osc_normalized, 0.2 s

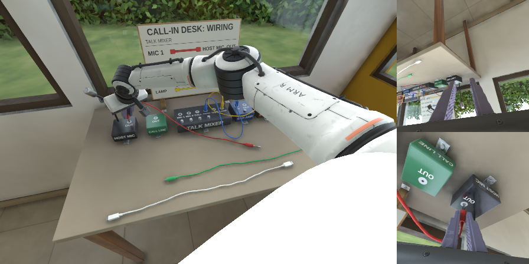R 736 -82 94, 56 9 -82, -17 99 0, 14. L 418 358 194, 61 -55 -57, 67 74 0, 32. Base. Head -33 46. Camera 137 -44 532, 58 -38 -72, -54 -84 0

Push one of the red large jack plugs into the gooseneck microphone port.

[-0.002, 0.003, -0.043, 0.000, 0.000, 0.000, 1.00, 0.000, 0.000, 0.000, 0.000, 0.000, 0.000, 0.49, 0.000, 0.000, 0.000, 0.000, 0.000]
